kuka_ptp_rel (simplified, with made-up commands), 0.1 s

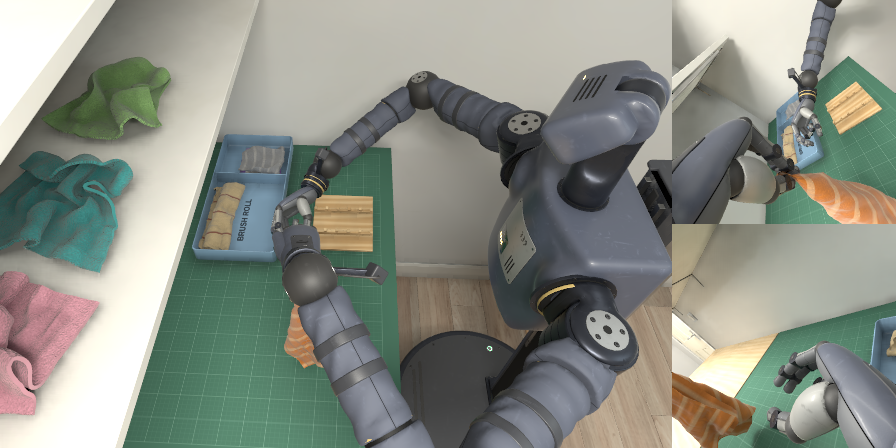R joints 70 57 -94 93 -1 25 150, 554 -120 954, -20 94 -29, 98 20 0, 24, tips 15 28 124, 23 66 125, 6 66 125, -10 41 65, -21 39 60. L joints 99 47 -81 105 113 -56 -28, 510 68 1130, 18 -18 -97, -13 97 -21, 0, tips 12 -39 125, 23 -45 124, 7 -50 126, -10 -43 56, -22 -42 51. Torso joints 680. Base. Camera 425 547 1840, 3 -63 -78, -100 -5 0

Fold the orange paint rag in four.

R: PTP_REL {A1 0.09, A2 -0.39, A3 -0.10, A4 -0.91, A5 -0.10, A6 1.49, A7 0.02}
R: GRIP(23.9)
L: PTP_REL {A1 -0.66, A2 -0.69, A3 0.86, A4 -1.23, A5 1.91, A6 -1.83, A7 -3.27}
